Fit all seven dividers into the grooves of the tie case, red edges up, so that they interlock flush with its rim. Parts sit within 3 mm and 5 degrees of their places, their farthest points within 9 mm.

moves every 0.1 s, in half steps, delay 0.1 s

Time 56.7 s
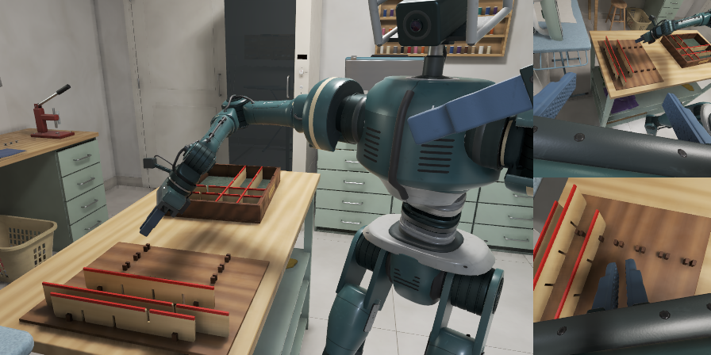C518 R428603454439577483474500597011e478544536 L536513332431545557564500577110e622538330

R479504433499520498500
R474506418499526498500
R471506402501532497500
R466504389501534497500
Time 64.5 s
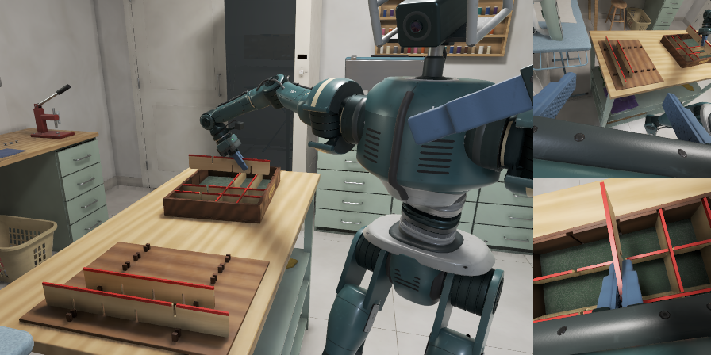C518 R483604587561579489482500402003e509531558 L536513332431545557564500577110e622538330

R501538497
R502534499
R500532500
R500532500
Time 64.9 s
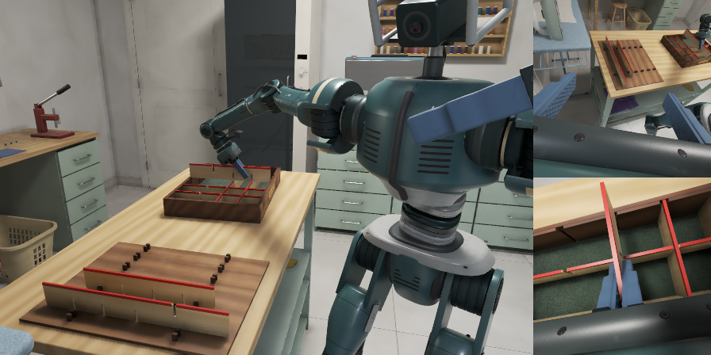C518 R483612587562577490483501401003e506535558 L536513332431545557564500577110e622538330

R498534501
R498538501
R498540501
R498540501
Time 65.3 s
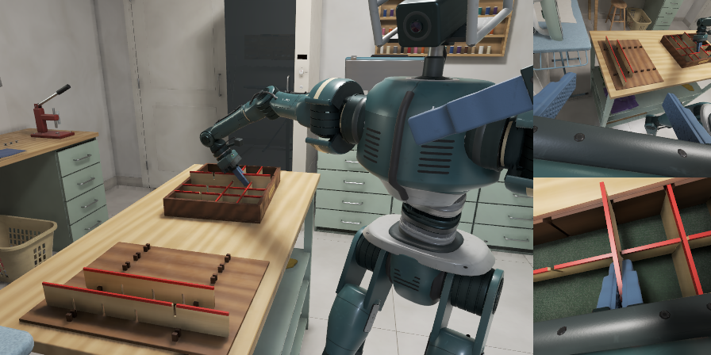C518 R483619587563577490483501401003e503540556 L536513332431545557564500577110e622538330

R498540501
R500534500e496532495
R500522500e499526496
R499514498
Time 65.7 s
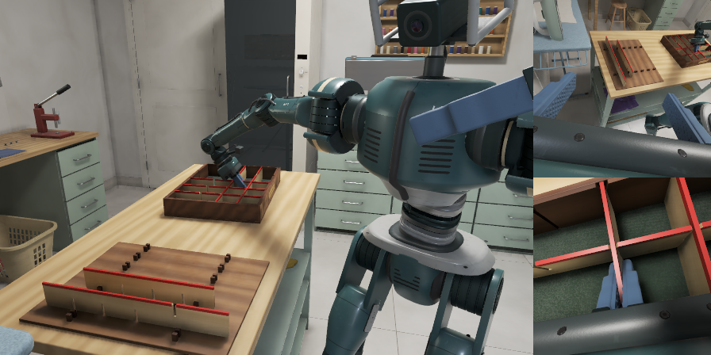C518 R483625587562577490483501401004e502545555 L536513332431545557564500577110e622538330

hold
hold
R499504503500500500500
hold
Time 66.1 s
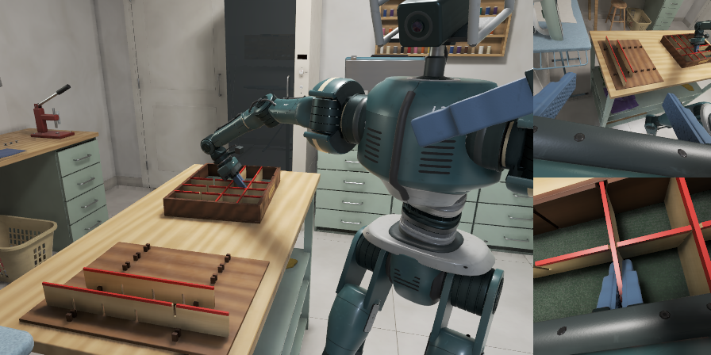C518 R483625587562578490483501401003e502546555 L537513332431545557564500577110e622538330

hold
hold
R498502501
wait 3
R498502501500500500510
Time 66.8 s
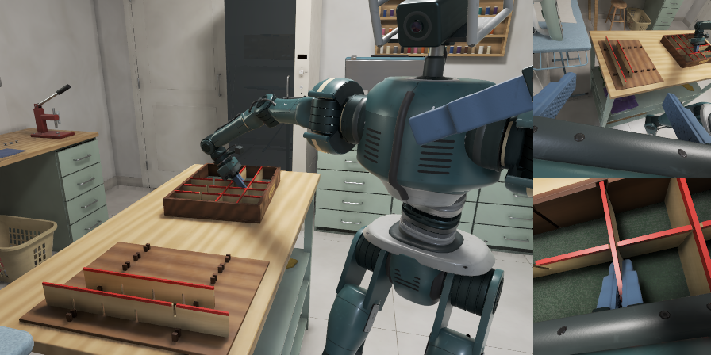C518 R483625587562578490483501401003e502546555 L536513332431545557564500577110e622538330

hold
hold
hold
R502498499500500500511
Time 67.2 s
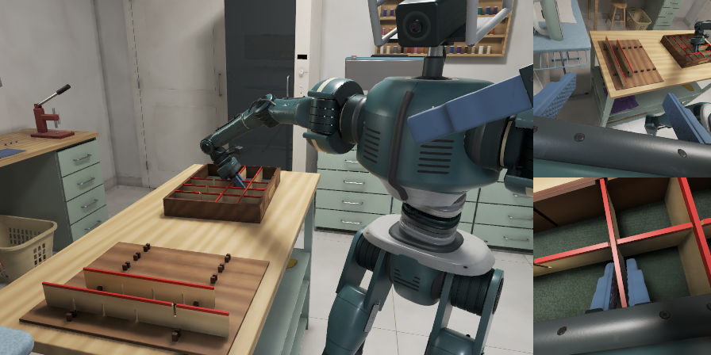C518 R483625587562578490483501401013e502546555 L536513332431545557564500577110e622538330

R502490499
R502478499
R503458497
R503434497
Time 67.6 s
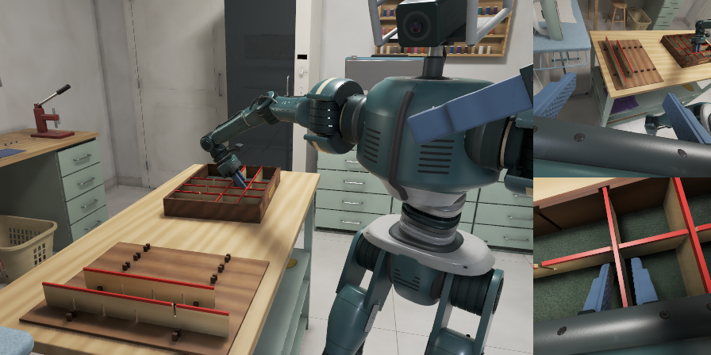C518 R483622587562578490483501401024e503544556 L536513332431545557564500577110e622538330

R497422484498500501500
R492420463
R486430435
R482448411499502498500e516448499
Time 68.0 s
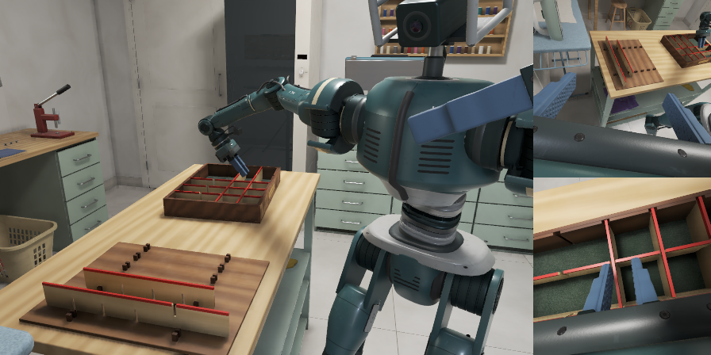C518 R482605582562578490484501401024e510533559 L536513332431545557564500577110e622538330

R479470395497504499500
R477484383
R476492379
R476498379497502499500
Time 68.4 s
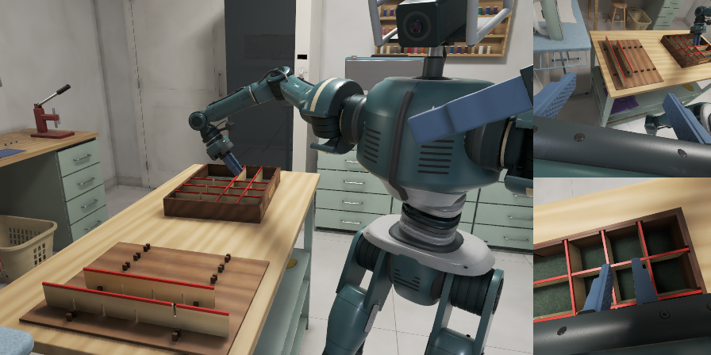C518 R478599558562578490483501402024e512525559 L536513332431545557564500577110e622538330

R475502377
R475504376
R477504377498504501500
R477502377e456526483
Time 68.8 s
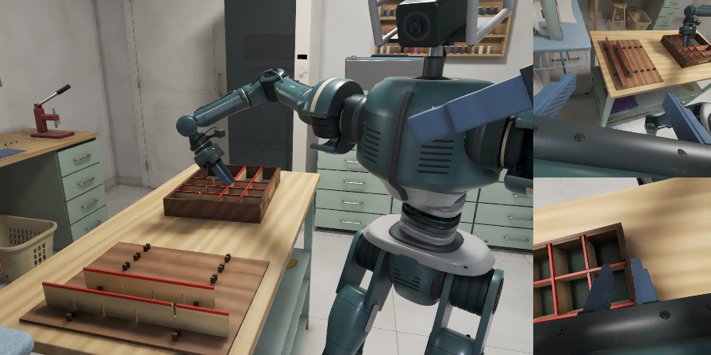C518 R473600532562578490482501402024e506526556 L536513332431545557564500577110e622538330

R475502377497502499500
R475502377497502499500
R475504377
R475504377
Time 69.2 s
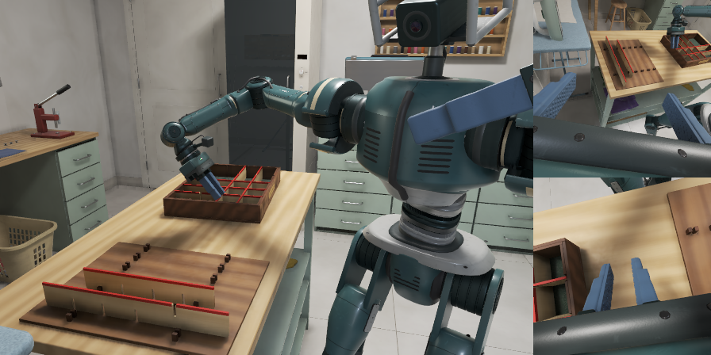C518 R468600505561578488481500402024e495531551 L536513332431545557564500577110e622538330

R476502379500502500500
R476502379
R476502381498502501500
R476502381
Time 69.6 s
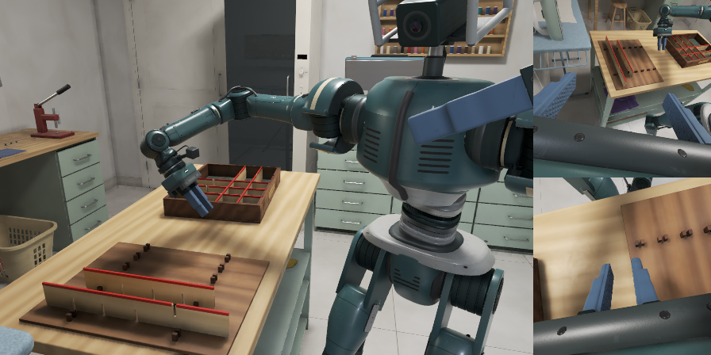C518 R462601479561578488480501402024e481538539 L536513332431545557564500577110e622538330

R476502379498502501500
R476504381
R476504379500502500500e453518404
R476502379e459516398
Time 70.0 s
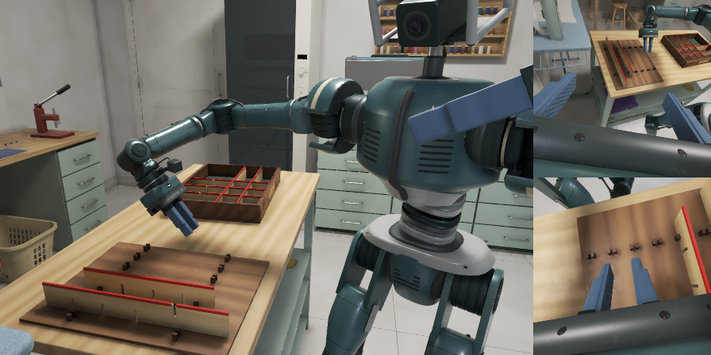C518 R457602452561579487479500402024e469545522 L536513332431545557564500577110e622538330

R476502379498502501500e469520396
R476504381e478516391
R478504385500502500500e483506383
R480504397e494504390
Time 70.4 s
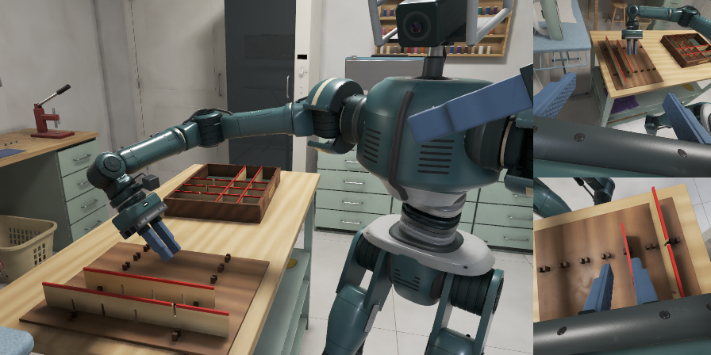C518 R452602425561578487478500402024e462549497 L536513332431545557564500577110e622538330

R482504417e503502408
R487504443
R493502468499502503500
hold
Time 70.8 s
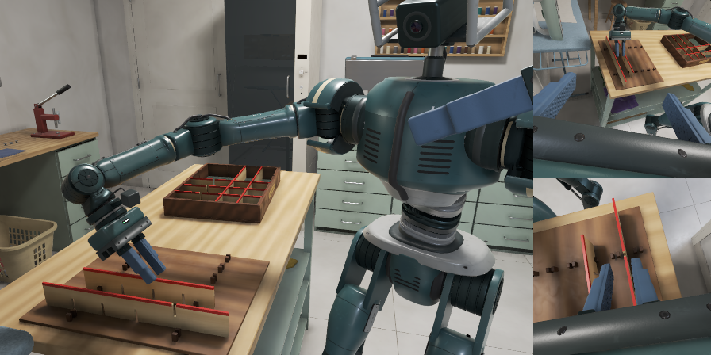C518 R449603409560579487478501403024e462549476 L536513332431545557564500577110e622538330

hold
hold
R498504501
R499522503502498499500
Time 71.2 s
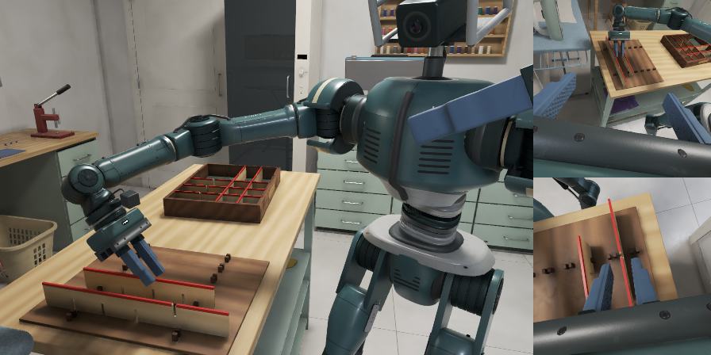C518 R449603408559579486477500403024e462549475 L536513332431545557564500577110e622538330

R501544504503496501500
R501560504503496501500
R499566503
R498566501
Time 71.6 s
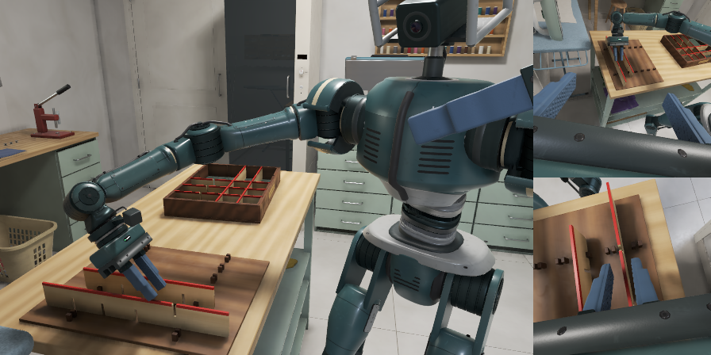C518 R449613409560579488479501402024e463553473 L536513332431545557564500577110e622538330

R500562500501500502500
R500548500
R500530500
R500514500
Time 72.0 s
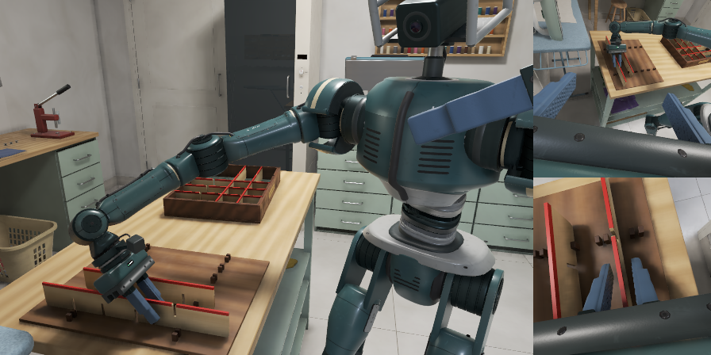C518 R449625409560580489479502402024e465559468 L536513332431545557564500577110e622538330

hold
hold
R500500500500500500476
hold
hold
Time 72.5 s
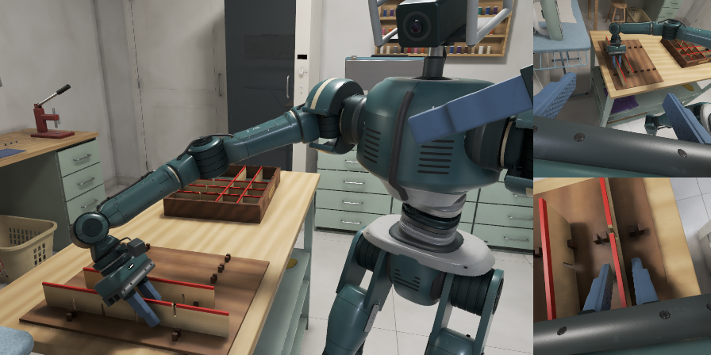C518 R449626409559580489479501402024e466560468 L536513332431545557564500577110e622538330

hold
hold
hold
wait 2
R500478500
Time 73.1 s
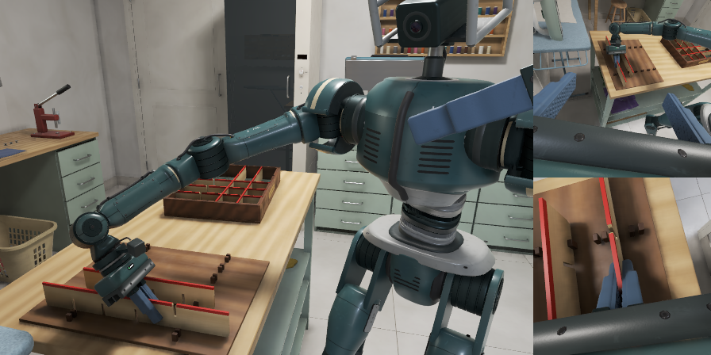C518 R449626409559580489479501402003e466560468 L536513332431545557564500577110e622538330

R500452500
R498424501e486460526
R501408508500498500500e483452531
R503410535499492498500e485458549
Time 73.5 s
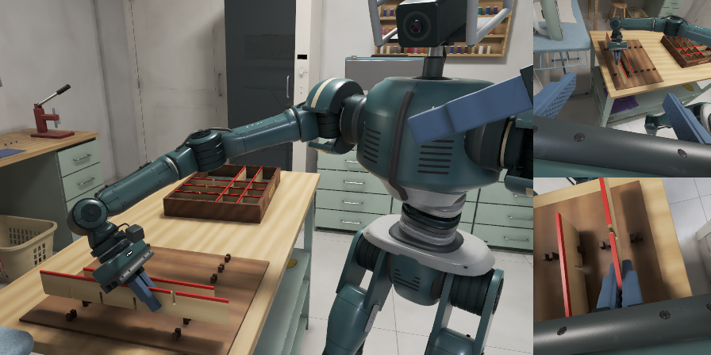C518 R449617409559580489479501402003e463555471 L536513332431545557564500577110e622538330

R505424566499484498500e489466567
R507446595500478500500e492470581
R506468612500474500500
R506484623500470500500
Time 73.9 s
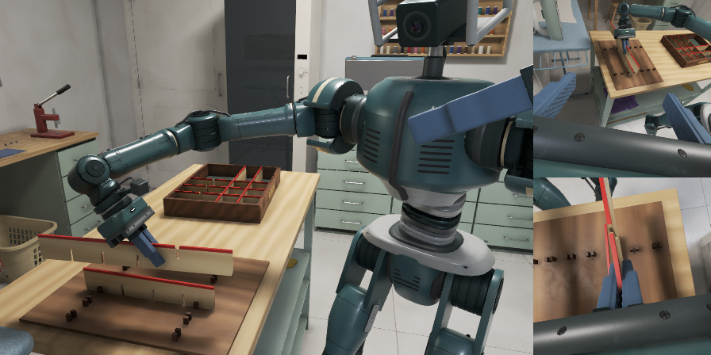C518 R450600422560580495490501401003e461547486 L536513332431545557564500577110e622538330

R506494629500468500500
R508500630500468500500
R507504633500468500500
R505506633502468499500
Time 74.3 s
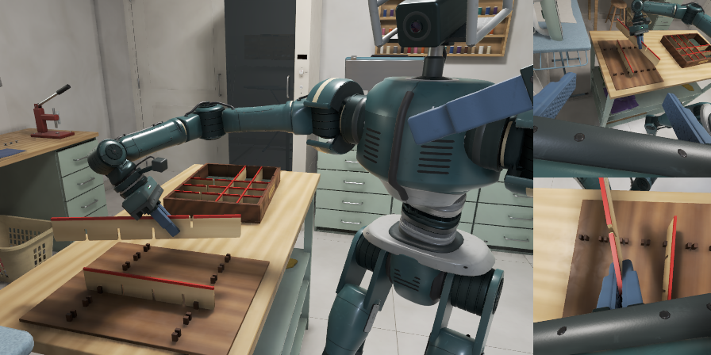C518 R451598450560580508512501401003e463545505 L536513332431545557564500577110e622538330

R506506635503468501500
R506506635501468502500
R504504630500470500500
R505504632502470499500
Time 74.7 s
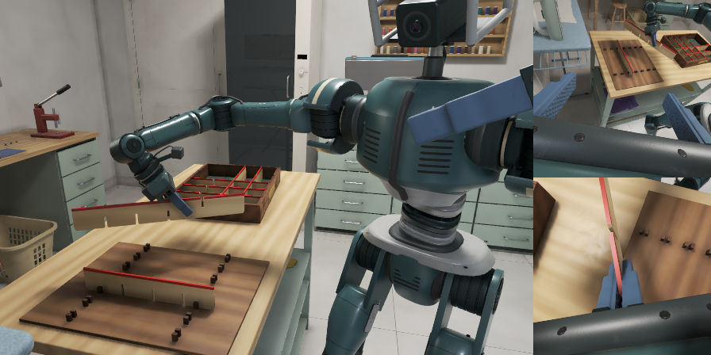C518 R452599479556580522535501406003e470542523 L536513332431545557564500577110e622538330

R504506630501468502500
R505506632501468502500
R503504632503468501500
R502504630501468502500e555484555
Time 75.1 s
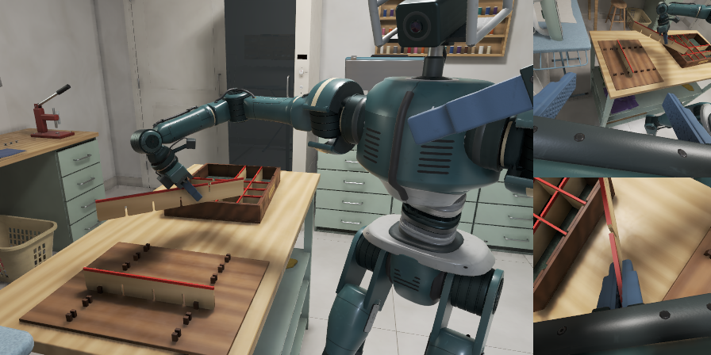C518 R453600508550580534556500417003e480539538 L536513332431545557564500577110e622538330

R504504630500470500500e557486550
R504504630500470500500e557486544
R503504632503468501500
R501502628503468501500
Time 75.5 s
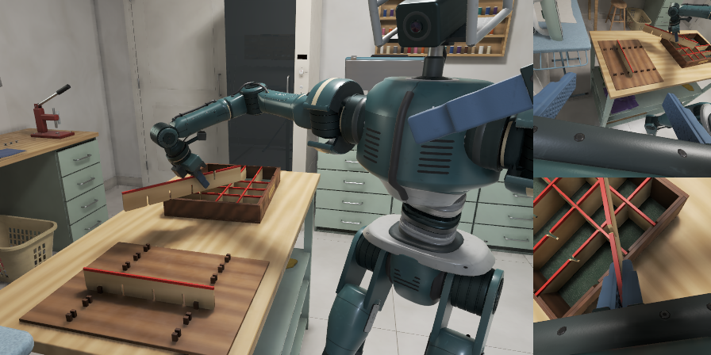C518 R453600537541579545574500433003e492535550 L536513332431545557564500577110e622538330

R502502630501468502500
R501504628501468502500
R501502628503468501500e549484521
R501502628503468501500e546490518
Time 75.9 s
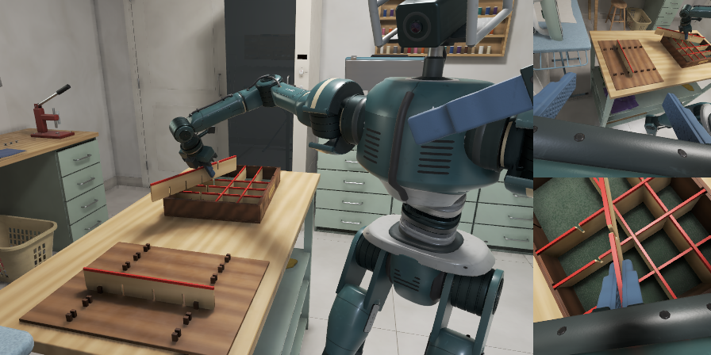C518 R454601566529579553588500452003e504530556 L536513332431545557564500577110e622538330

R501504626501470502500e545488514
R502502618501472502500e535494511
R501500603501474502500
R499500577501480502500
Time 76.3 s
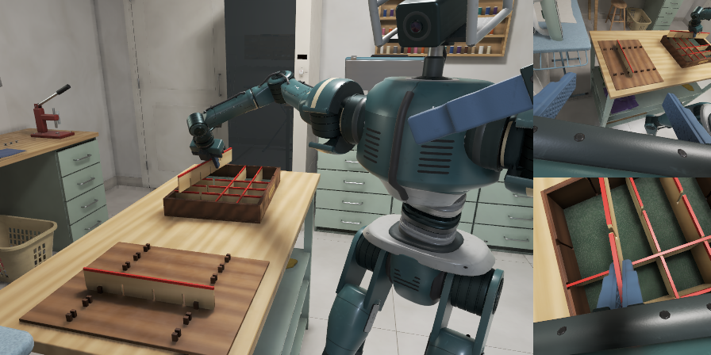C518 R454602593517579559596499473003e513528560 L536513332431545557564500577110e622538330

R498500549501488502500
R498502524500494500500
hold
hold
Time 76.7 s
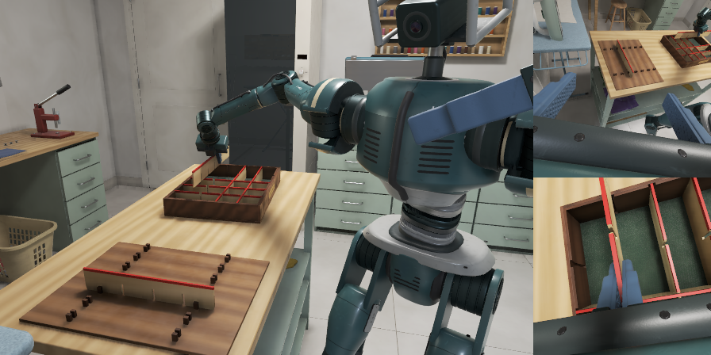C518 R454602606511579560599499483003e516528560 L536513332431545557564500577110e622538330

hold
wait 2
R499500498
hold
R499500498
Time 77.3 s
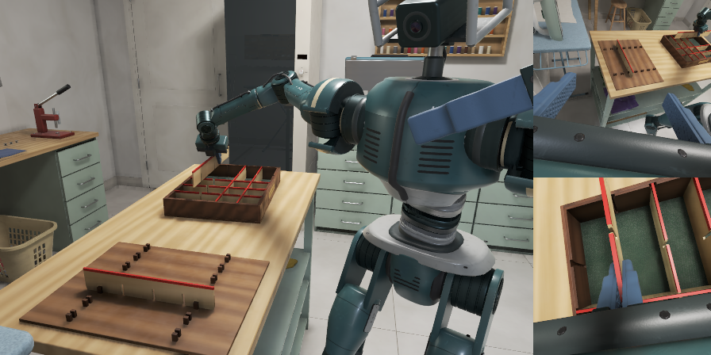C518 R454602605511579560599499483003e516528560 L536513332431545557564500577110e622538330

hold
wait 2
R500516500502500499500
R499534503501500497500
R499540503
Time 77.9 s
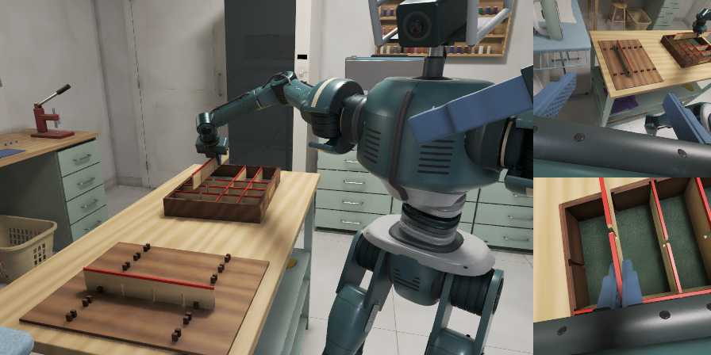C518 R454605605511579561599499483003e515528560 L536513332431545557564500577110e622538330

R498536501
R500530500502500499500
R500528500
R500528500
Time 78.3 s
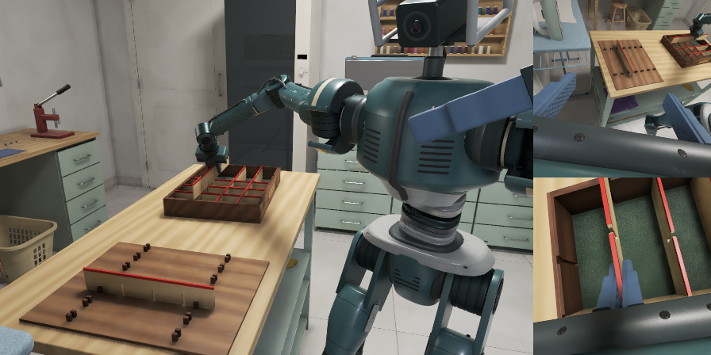C518 R454612606512578561599498483003e511531559 L536513332431545557564500577110e622538330

R500530500
R499534498
R499536498
R501536497
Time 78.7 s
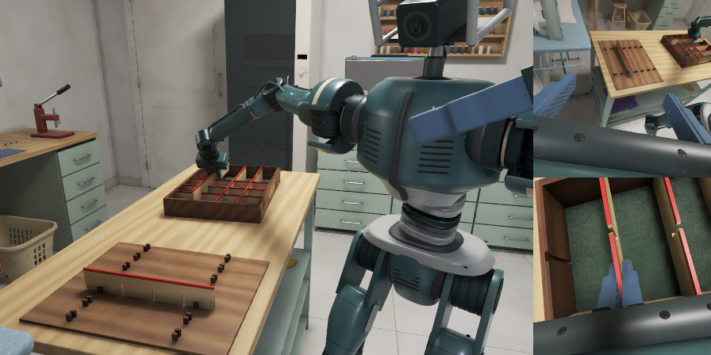C518 R454619606512578561599498483003e508534558 L536513332431545557564500577110e622538330

R501536497
R499536498e485518494
R499532498
R499522498
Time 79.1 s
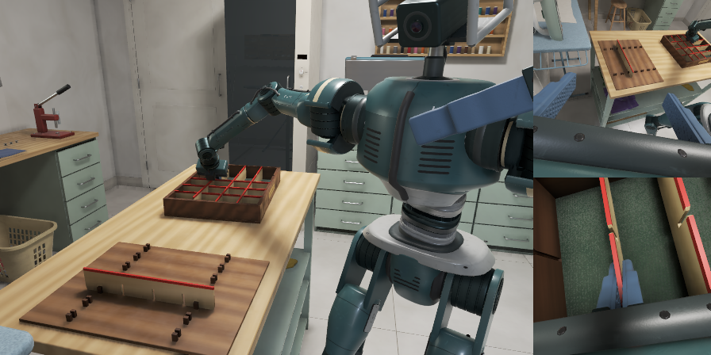C518 R453625606512577562599499483004e505537557 L536513332431545557564500577110e622538330

hold
hold
R499504503500500500500
hold
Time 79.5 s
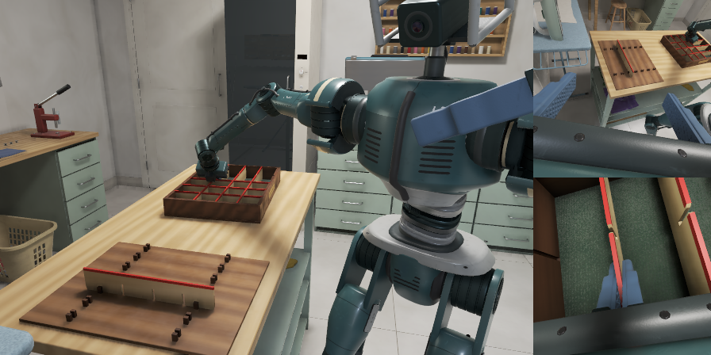C518 R453625606512577562599498483003e504537557 L537513332431545557564500577110e622538330

hold
hold
R500502500
hold
hold
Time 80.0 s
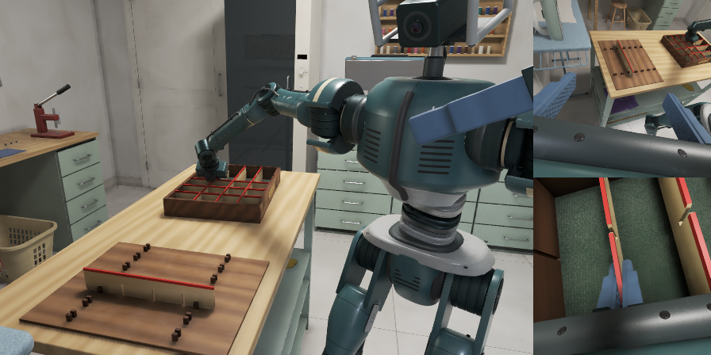C518 R453625606512577562599498483003e504537557 L536513332431545557564500577110e622538330

hold
R500500500
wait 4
R500500500500500500510
hold
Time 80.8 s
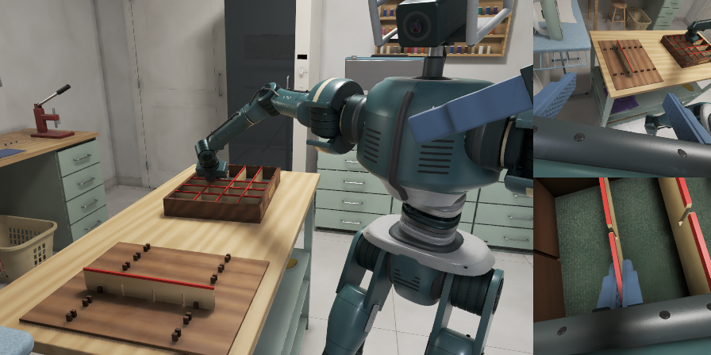C518 R453625606512577562599498483005e504537557 L536513332431545557564500577110e622538330

hold
hold
R500494500498500501510
R502482499496500499500
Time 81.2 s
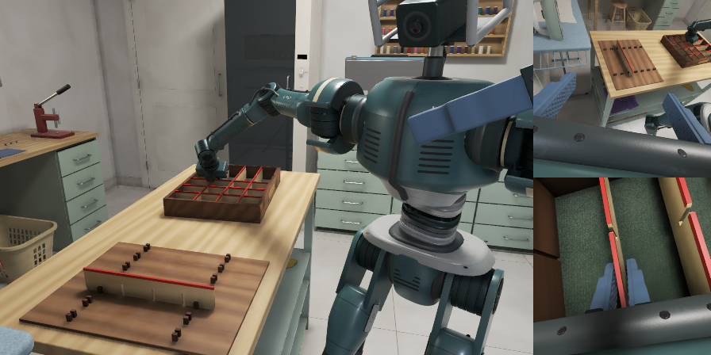C518 R453625606512577562599498483017e504537557 L536513332431545557564500577110e622538330

R504460499
R501430497
R499414484500496500500
R492418458500488500500
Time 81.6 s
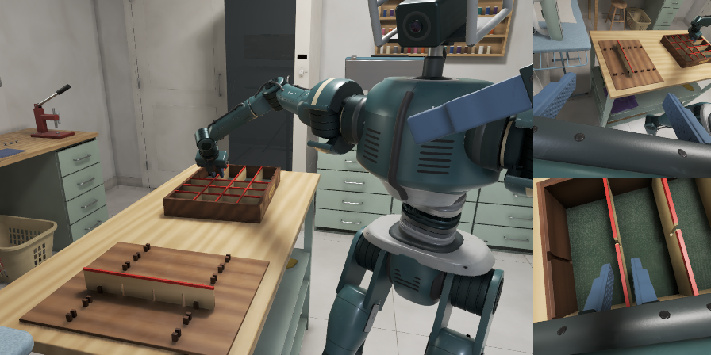C518 R454614605512578561599498483023e509533559 L536513332431545557564500577110e622538330

R487432431502482499500e536468507
R482454409502476499500e525480504
R478472393502472499500e511484501
R478486385502470499500e499488498
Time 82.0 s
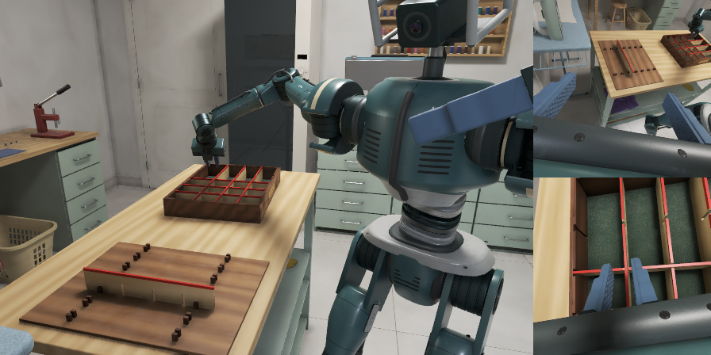C518 R450601589502578563600498499023e516526560 L536513332431545557564500577110e622538330

R478496381503470501500e488496496
R476502375501470502500e477502493
R476504375500468500500e465504489
R476506375502468499500e455510486
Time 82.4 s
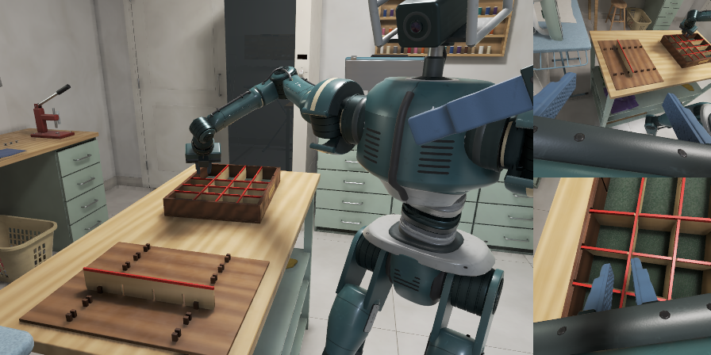C518 R446600562487577562598499522023e514525559 L536513332431545557564500577110e622538330

R476506375502468499500e447518482
R476504375500468500500e444522479
R476504375500468500500e441524476
R477506377501468502500e436528467
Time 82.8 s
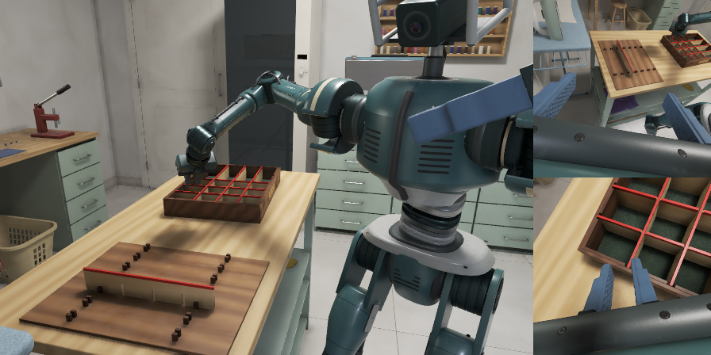C518 R442600538474576559591499542023e503528555 L536513332431545557564500577110e622538330

R476506375501468502500
R478504374502468499500
R478504374503470501500
R478504374501468502500
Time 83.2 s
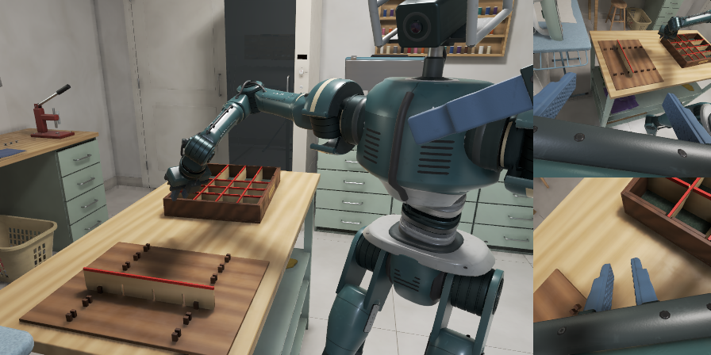C518 R436601507458575551576499565023e489534546 L536513332431545557564500577110e622538330

R478504374501468502500
R478504372501468502500
R478504372501468502500
R478504374500468500500e453528419
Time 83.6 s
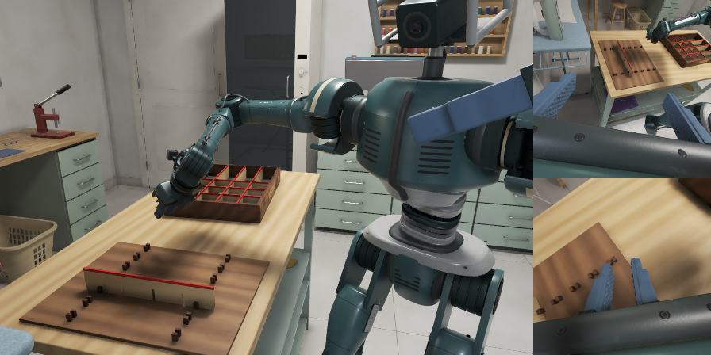C518 R432602479446574539558499582023e475543531 L536513332431545557564500577110e622538330

R478504374499468503500e460522419
R478502372499468503500e465520415
R480502378501468502500e472520419
R483502388499470503500e479514427
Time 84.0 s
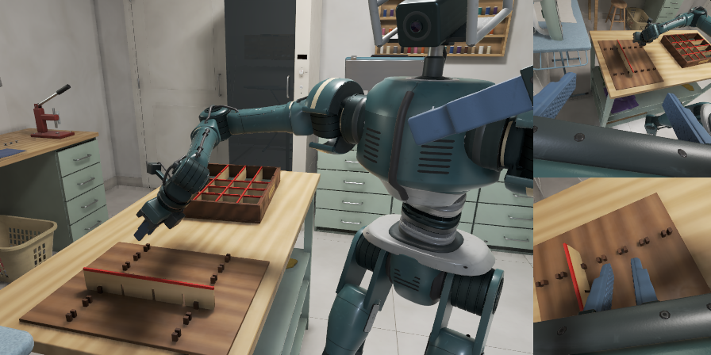C518 R427603451437574525537499593023e465548513 L536513332431545557564500577110e622538330

R486502410499478503500
R491502437498484501500
R495500461498490501500
R497500484
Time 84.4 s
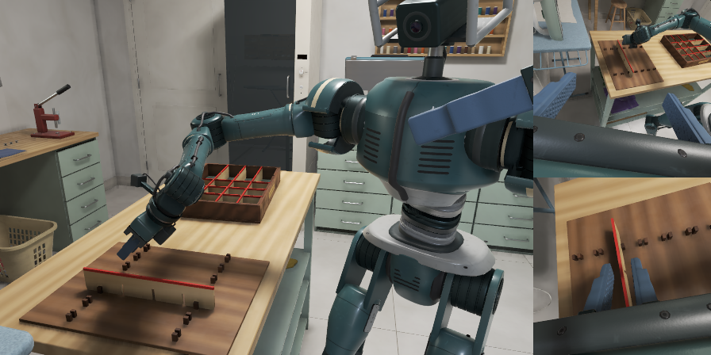C518 R425604433434573515522500598023e462551499 L536513332431545557564500577110e622538330

R499500496500498500500
hold
hold
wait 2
R499500504
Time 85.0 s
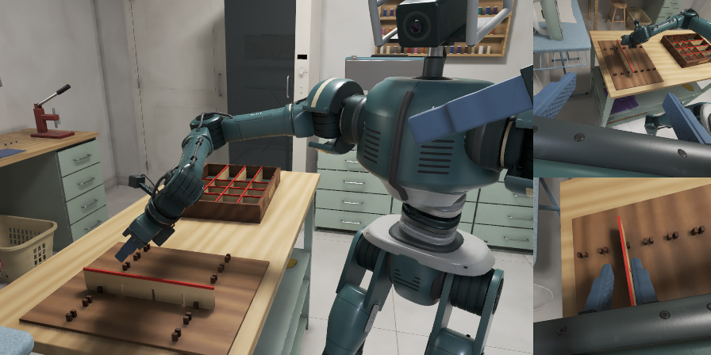C518 R425604432433573514521500598023e462551498 L536513332431545557564500577110e622538330

hold
hold
hold
R500518500502502499500
